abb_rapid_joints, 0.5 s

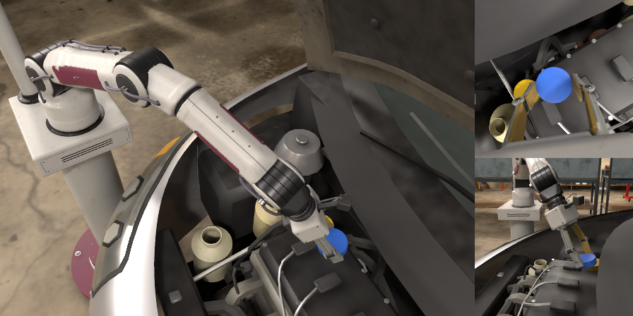R joints 71 64 48 30 48 -59, 382 -727 457, 48 -25 -84, -47 -88 0, 70. Camera -57 -956 1229, 39 54 -75, 83 -55 3
MoveAbsJ [70.7,63.6,47.8,29.9,47.7,-59.1], vmax, fine, tool0;
g_MoveTo 69.8;

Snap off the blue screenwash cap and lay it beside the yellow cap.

MoveAbsJ [70.0,76.1,28.7,28.1,52.1,-55.1], vmax, fine, tool0;
g_MoveTo 67.4;
